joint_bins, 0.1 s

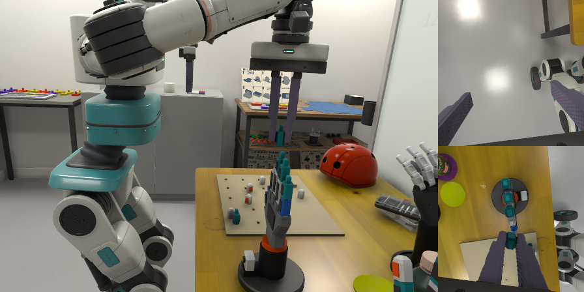R joints 100 71 -78 99 -83 110 -44, 420 -406 284, 1 1 -100, -96 29 0, 17. L joints 107 102 -74 139 -66 114 -138, 220 380 275, 0 0 -100, 0 -100 0, 128. Torso joints 329. Base. Camera 265 -973 432, 7 95 -29, 100 -5 5

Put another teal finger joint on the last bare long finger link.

125 129 128 127 126 127 109 0 128 128 128 128 128 128 128 255 128 128 128 128
